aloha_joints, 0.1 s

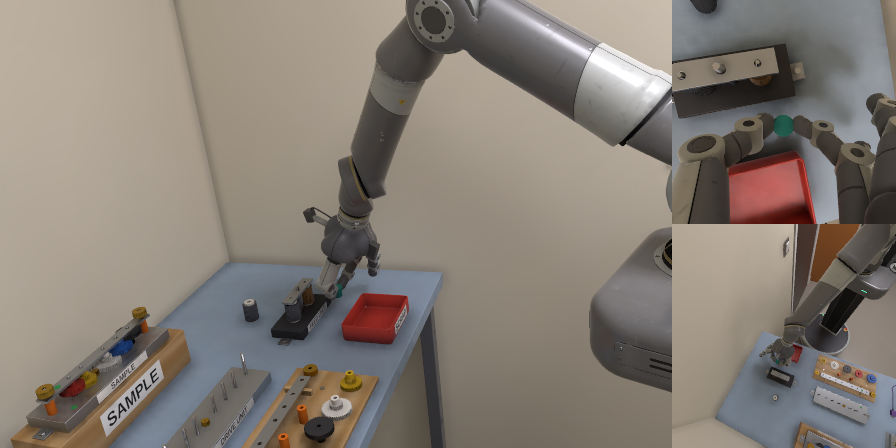R joints -11 50 -18 96 41 17 39, 752 -35 910, 42 -4 -91, 11 -99 9, 17, tips 0 -22 175, 30 95 176, 0 18 178, -30 95 176. Torso joints 847. Base. Camera -104 815 1527, 65 -66 -37, -74 -66 -13
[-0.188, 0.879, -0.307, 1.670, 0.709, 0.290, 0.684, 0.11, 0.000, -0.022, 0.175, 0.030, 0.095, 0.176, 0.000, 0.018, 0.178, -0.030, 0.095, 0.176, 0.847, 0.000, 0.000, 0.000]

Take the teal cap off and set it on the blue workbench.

[-0.094, 0.911, -0.202, 1.661, 0.721, 0.231, 0.592, 0.01, 0.000, -0.002, 0.167, 0.030, 0.094, 0.176, 0.000, -0.012, 0.164, -0.030, 0.095, 0.176, 0.847, 0.000, 0.000, 0.000]
